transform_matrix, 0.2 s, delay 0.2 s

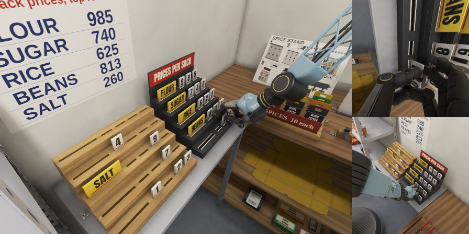R 477 -494 854, 59 -17 -79, 76 -22 61, 1, tips 0 12 162, 30 51 178, 0 36 179, -30 -25 119. Camera 456 196 1364, 29 -74 -61, -93 -37 1
matrix: 0.283 0.756 0.590 0.477 0.959 -0.224 -0.172 -0.494 0.002 0.615 -0.789 0.854; gripper: 0.001; thumb: 0.000 0.012 0.162; index: 0.030 0.051 0.178; middle: 0.000 0.036 0.179; ring: -0.030 -0.025 0.119

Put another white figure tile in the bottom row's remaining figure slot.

matrix: 0.282 0.756 0.590 0.484 0.959 -0.224 -0.172 -0.472 0.002 0.615 -0.789 0.891; gripper: 0.000; thumb: 0.000 0.012 0.161; middle: 0.000 0.036 0.178
